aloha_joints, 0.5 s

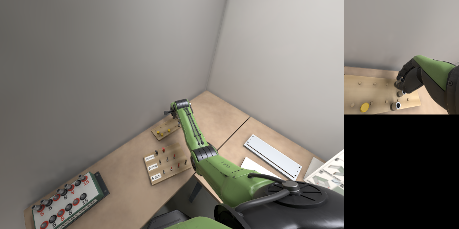R joints 33 5 63 -58 6, 675 -208 87, 3 0 -100, 99 -12 3, 6, tips 15 37 124, 25 57 125, 6 59 126, -10 40 60. Torso joints 823. Base. Head -17 49. Camera 125 -23 755, 63 -20 -75, -30 -96 0
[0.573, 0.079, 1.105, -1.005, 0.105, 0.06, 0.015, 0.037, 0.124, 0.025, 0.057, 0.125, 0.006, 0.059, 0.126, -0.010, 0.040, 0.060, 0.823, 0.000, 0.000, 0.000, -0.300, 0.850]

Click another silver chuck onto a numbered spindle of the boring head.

[0.552, 0.022, 1.367, -1.237, 0.030, 0.00, 0.016, 0.052, 0.119, 0.022, 0.048, 0.122, 0.006, 0.050, 0.121, -0.010, 0.041, 0.057, 0.823, 0.000, 0.000, 0.000, -0.297, 0.850]
